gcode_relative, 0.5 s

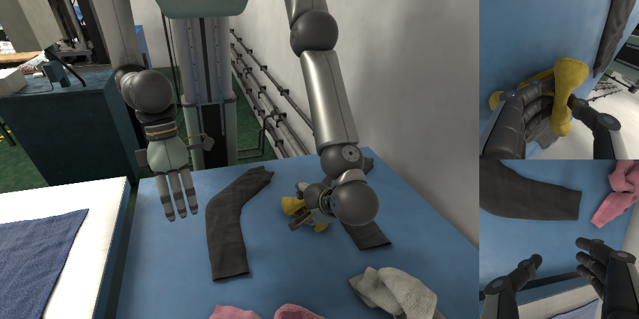R 525 -127 981, 37 6 -93, 92 14 37, 50, tips 0 -35 145, 23 32 146, 0 33 147, -23 33 146. L 500 183 881, -68 2 -74, -70 -34 63, 16, tips 0 18 145, 23 -14 146, 0 -16 147, -23 -15 147. Base. Camera 898 -68 1378, -77 15 -62, 21 98 -2

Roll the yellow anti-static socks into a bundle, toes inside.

T1 G91 G1 X0.0 Y0.0 Z0.0 A0.0 B0.0 C0.0 S50.0
T2 G91 G1 X2.0 Y2.4 Z-0.2 A0.2 B-2.0 C0.0 S14.2
T2 M100 (thumb) 0.0 3.3 1.1
T2 M100 (index) 0.0 -3.6 1.1
T2 M100 (middle) 0.0 -3.5 0.5
T2 M100 (ring) 0.0 -4.0 0.3
